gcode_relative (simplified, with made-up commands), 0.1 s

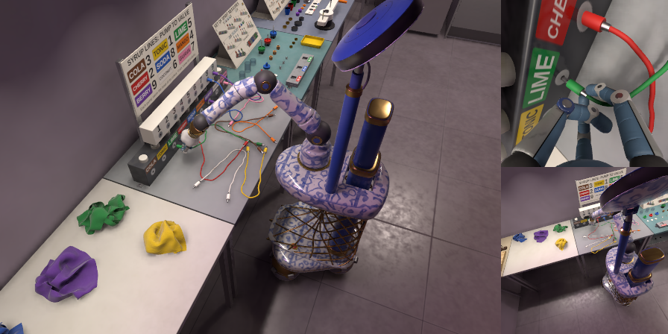R 667 181 910, 53 -6 -84, -84 9 -54, 18, tips 0 28 100, 9 6 146, -10 5 146. Base. Camera -143 1226 2169, 27 -62 -74, -92 -39 -1

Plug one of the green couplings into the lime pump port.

G91 G1 X3.2 Y-0.4 Z0.9 A0.0 B0.0 C0.0 S2.7
